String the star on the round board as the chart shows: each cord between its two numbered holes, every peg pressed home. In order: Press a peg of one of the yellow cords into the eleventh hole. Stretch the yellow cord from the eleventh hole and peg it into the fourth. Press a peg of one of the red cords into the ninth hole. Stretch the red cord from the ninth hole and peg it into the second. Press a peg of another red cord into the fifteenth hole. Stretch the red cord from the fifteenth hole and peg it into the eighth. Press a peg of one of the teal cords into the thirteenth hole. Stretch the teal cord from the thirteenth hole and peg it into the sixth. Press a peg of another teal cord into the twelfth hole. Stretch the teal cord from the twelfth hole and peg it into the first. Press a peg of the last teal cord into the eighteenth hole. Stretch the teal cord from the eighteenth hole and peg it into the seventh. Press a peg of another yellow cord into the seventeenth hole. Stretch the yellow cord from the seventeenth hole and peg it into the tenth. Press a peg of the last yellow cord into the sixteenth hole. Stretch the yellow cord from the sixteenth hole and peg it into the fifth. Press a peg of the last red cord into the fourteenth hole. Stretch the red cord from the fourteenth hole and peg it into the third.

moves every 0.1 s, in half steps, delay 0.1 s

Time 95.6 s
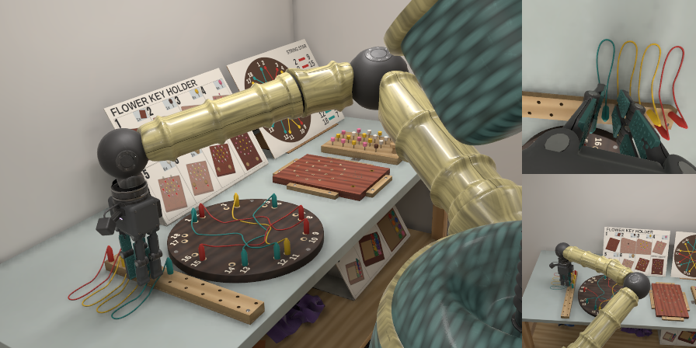C523 R435645485500600500430500571023e549571518

R501498498500500500477
hold
hold
R498500499
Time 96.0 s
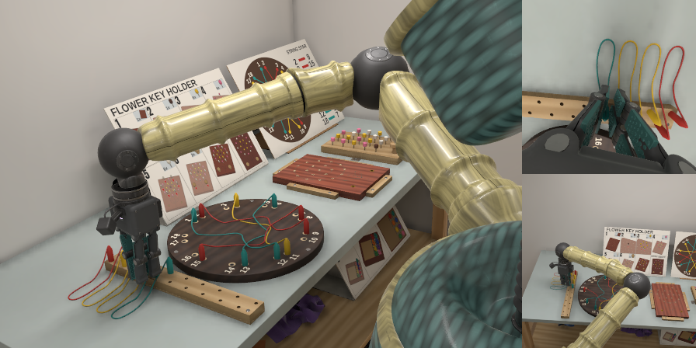C523 R435645485500600500430500571011e549571518

hold
hold
R501484498
R501466498
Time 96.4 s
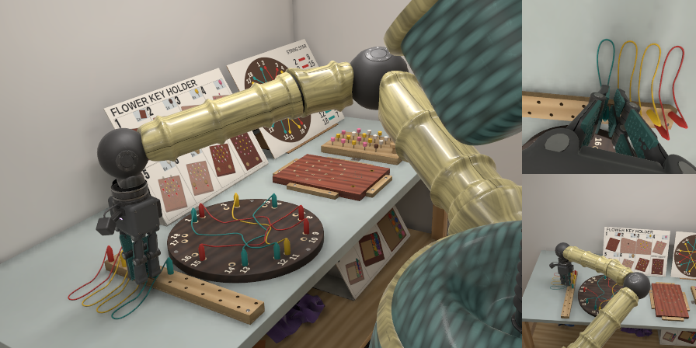C523 R435644485500600500430500571011e549570518

R500446500
R499432504e507478493
R505432528e516488498
R514446555
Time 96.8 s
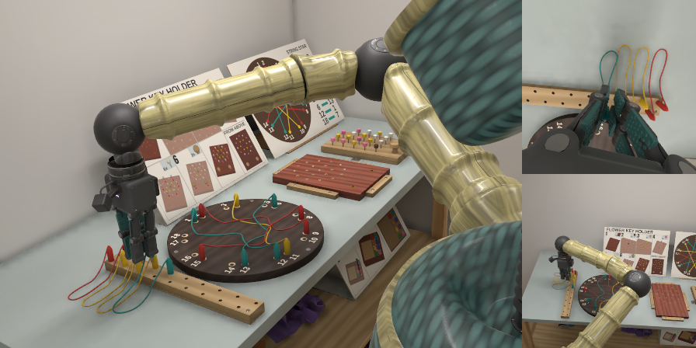C523 R435631487500600500430500571011e552566517

R519470578
R522496589
R521512594e533524515
R524518593e530528516
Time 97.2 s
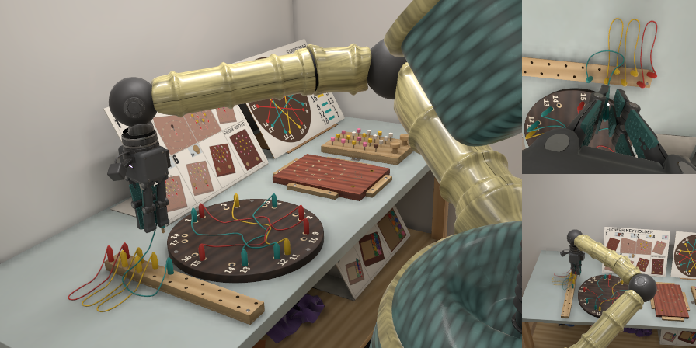C523 R439628506500600500430500571011e559568519

R522516585e525522512
R518512573e520516509
R512508549
R507506529
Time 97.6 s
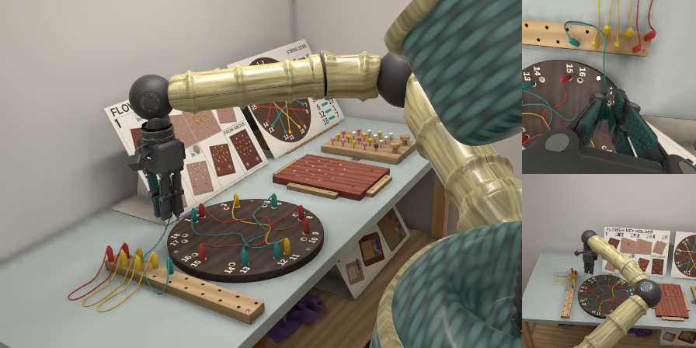C523 R443631521500600500430500571011e563571521

R503502514
R501500506
hold
hold
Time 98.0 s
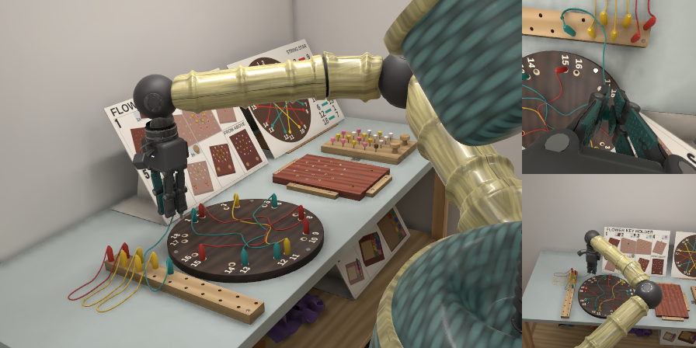C523 R444632524500600500430500571011e564572522

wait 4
R499514502
R499530502
R499540502498500499500
R500538500e498520506
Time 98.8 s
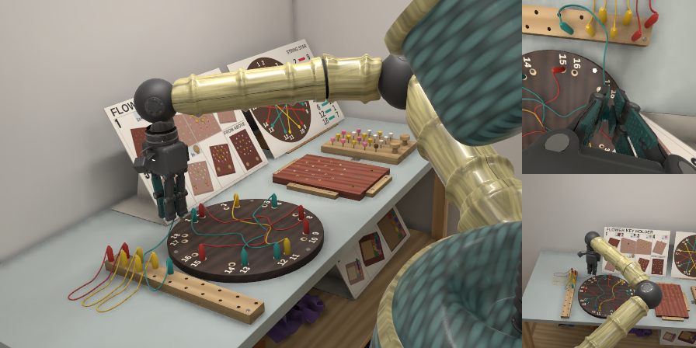C523 R444636524500600500430500571011e564574522

R500530500
R501524498
R501520498
R498518499
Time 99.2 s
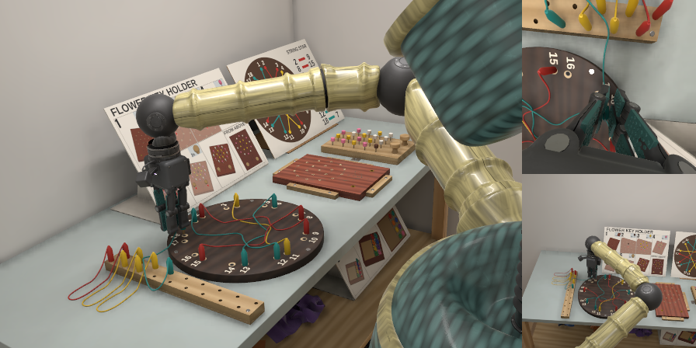C523 R444642525500600499430501571011e564576523

R498520499
R500522500
R500520500
R500522500
